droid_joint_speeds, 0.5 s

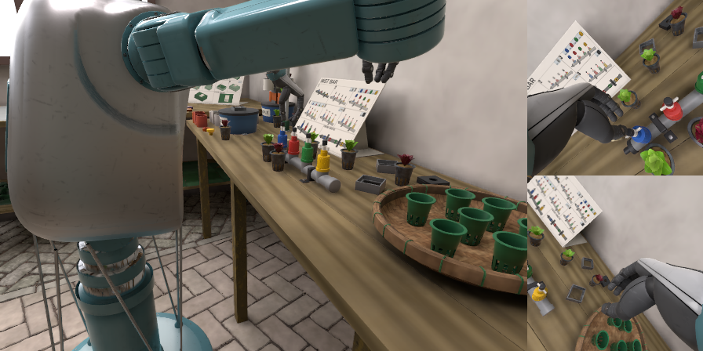R joints 119 66 -76 116 -101 88 -131, 520 -299 1052, 0 0 -100, 100 0 0, 26, tips 15 26 125, 23 67 125, 7 67 125. L joints 110 26 -95 90 73 -70 53, 606 79 904, -13 4 -99, -96 25 14, 18, tips 15 -31 124, 24 -63 126, 6 -63 125. Torso joints 193. Base. Camera -82 -720 1078, 56 76 -34, 81 -59 1

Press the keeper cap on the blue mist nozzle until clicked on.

[0.00, -0.01, 0.00, -0.01, 0.00, 0.00, -0.01, 0.73, 0.000, 0.000, 0.000, 0.000, 0.000, 0.000, 0.000, 0.000, 0.000, -0.07, 0.01, -0.03, 0.00, -0.07, 0.05, 0.02, 0.81, 0.000, 0.000, 0.000, 0.000, 0.000, 0.000, 0.000, 0.000, 0.000, 0.000, 0.000, 0.000, 0.000]
